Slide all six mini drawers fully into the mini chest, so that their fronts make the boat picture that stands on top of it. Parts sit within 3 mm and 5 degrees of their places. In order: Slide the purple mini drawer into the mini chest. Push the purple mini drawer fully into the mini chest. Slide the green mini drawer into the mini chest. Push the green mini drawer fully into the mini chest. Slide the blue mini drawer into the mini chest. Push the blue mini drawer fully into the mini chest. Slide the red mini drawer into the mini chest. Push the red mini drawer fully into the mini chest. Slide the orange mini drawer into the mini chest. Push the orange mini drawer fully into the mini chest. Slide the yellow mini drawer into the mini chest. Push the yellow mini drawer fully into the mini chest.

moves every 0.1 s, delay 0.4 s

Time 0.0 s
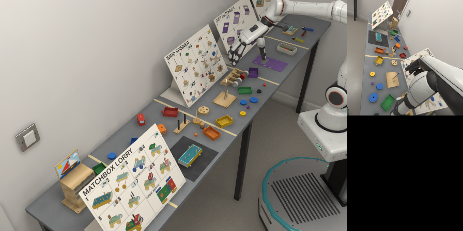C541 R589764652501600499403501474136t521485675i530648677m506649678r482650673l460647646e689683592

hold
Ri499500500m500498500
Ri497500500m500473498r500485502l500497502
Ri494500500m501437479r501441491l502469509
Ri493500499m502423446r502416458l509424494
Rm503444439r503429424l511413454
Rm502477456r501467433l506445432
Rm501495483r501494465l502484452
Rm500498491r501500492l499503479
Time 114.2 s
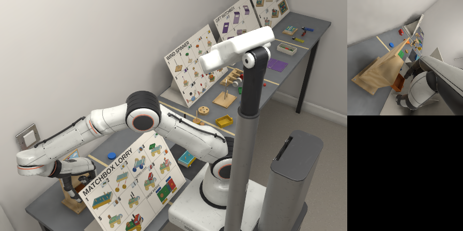C541 R412790470526595483558499582039t521524677i521608678m509562601r486557587l470554579e473682461

R490498499504500507500r500501502
R489498506507500510500r500501502
R489496509508500511500t500501500
R491496509508500511500
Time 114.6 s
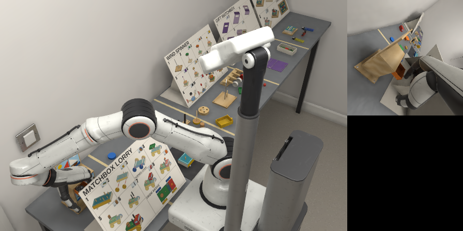C541 R411791461530594481558499582040t521524677i521609678m509562605r486556592l470555584e470687457

R492497507508500512500
R495497505508500512500
R498497503508500510500
R499498502506500507500
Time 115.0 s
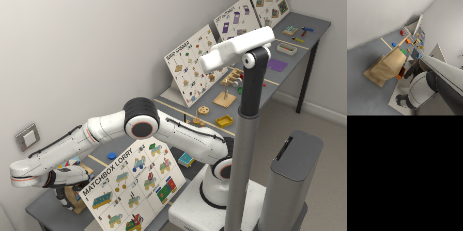C541 R405791463516598490558499582040t521524677i521609678m509562605r486557594l469555585e472685456

R500499501504500504500
hold
R501499501
hold
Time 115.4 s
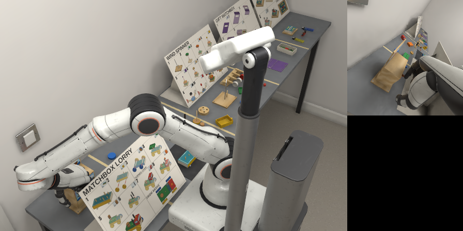C541 R401790466500600501558499582039t521524677i521609678m509562605r486557594l469555585e476680455

R502498502i501499500
R505492505499500500500
R508485511498500499500
R513478517498499498500
R516476523498498497500
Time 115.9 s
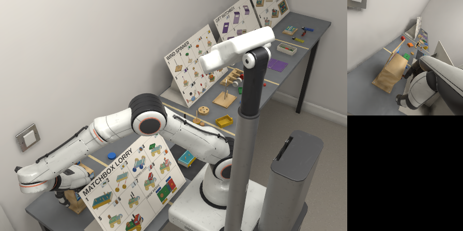C541 R401790466498600503558499581039t521524677i521609678m509562605r486557594l469555585e477679454

R521477530498497497500
R525481537498495497500
R529488541499494497500
R531494544500494497500
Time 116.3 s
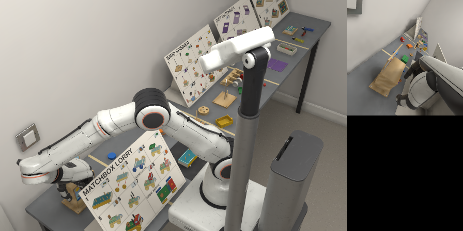C541 R404785471499600501558500582039t521524677i522608678m509562605r486557594l469555585e481675457

R532499544500494497500
R533501544501494496500
R535504544501493497500
R535505543501493497500
